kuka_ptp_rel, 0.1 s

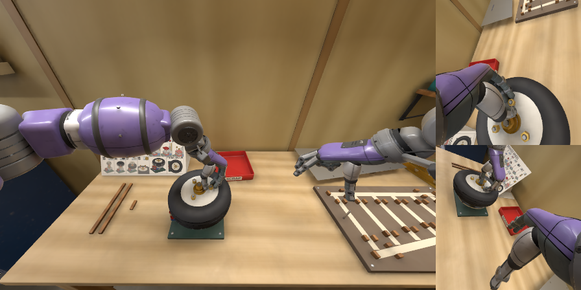R joints 48 64 -2 123 87 -87 -7, 416 -265 1070, 0 0 -100, 70 71 0, 96, tips 15 -12 123, 23 106 124, 6 106 125, -10 40 66. L joints 119 32 -98 105 85 -64 22, 471 24 998, -16 21 -96, -60 76 27, 16, tips 15 -31 124, 23 -63 125, 6 -62 125, -10 -40 65. Torso joints 455. Base. Head 0 34. Camera 164 0 1359, 83 0 -56, 0 -100 0

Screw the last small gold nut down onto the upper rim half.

R: PTP_REL {A1 0.07, A2 -0.01, A3 -0.05, A4 0.01, A5 -0.01, A6 -0.02, A7 0.03}
L: PTP_REL {A1 0.32, A2 -0.98, A3 -0.39, A4 1.29, A5 -3.71, A6 -3.58, A7 13.97}
L: GRIP(16.0)
